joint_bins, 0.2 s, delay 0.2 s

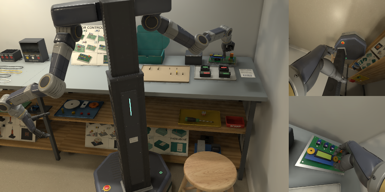R joints -78 -61 120 45 62 -52 -21, 242 -802 864, 2 -1 -100, 66 -75 2, 12, tips 8 28 125, 24 65 126, 7 45 70, -10 41 62, -22 41 57. L joints -36 -52 76 69 67 -100 56, 25 425 748, 26 -89 -38, 48 -23 85, 96, tips 15 12 123, 21 -106 124, 4 -106 125, -13 -107 122, -28 -104 102. Torso joints 598. Base. Camera -1228 220 1545, 83 -24 -50, -30 -95 -6

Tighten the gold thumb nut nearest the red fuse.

128 128 128 128 128 128 128 0 135 135 127 123 121 126 128 128 128 128 128 128 128 128 128 128 128 128 128 128 128 128 255 128 128 128 128 128 128 128 128 128 128 128 128 128 128 128 128 128 128 128
